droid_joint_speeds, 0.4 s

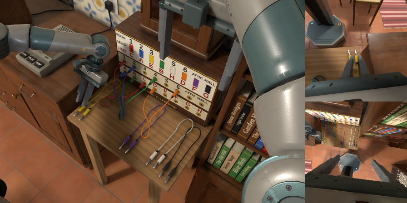R joints 143 13 -104 66 -42 110 -128, 530 -60 549, 0 0 -100, 6 -100 0, 128. L joints 102 51 -116 93 -70 98 -135, 517 399 59, -46 9 -88, -9 99 15, 20. Torso joints 523. Base. Camera 183 -230 917, 48 37 -79, 64 -77 3

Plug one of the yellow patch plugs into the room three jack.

[0.00, 0.00, 0.00, 0.00, 0.00, 0.00, 0.00, 0.00, -0.02, 0.00, 0.00, -0.01, -0.02, -0.01, -0.03, 0.84, 0.000, 0.000, 0.000, 0.000]
